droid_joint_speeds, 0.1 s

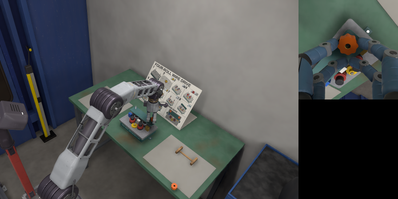R joints -6 39 75 1 66 143, 948 73 116, 1 1 -100, -74 -68 -1, 30, tips 19 -23 147, 18 23 147, -18 8 143, -18 -8 143. Torso joints 378. Base. Camera 132 -569 1156, 59 48 -65, 69 -72 9

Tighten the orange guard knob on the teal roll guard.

[0.05, -0.03, 0.04, 0.01, 0.01, -2.15, 0.74, 0.001, -0.030, 0.001, 0.000, 0.031, 0.003, 0.000, 0.027, 0.006, 0.000, -0.033, 0.009, 0.000, 0.000, 0.000, 0.00]
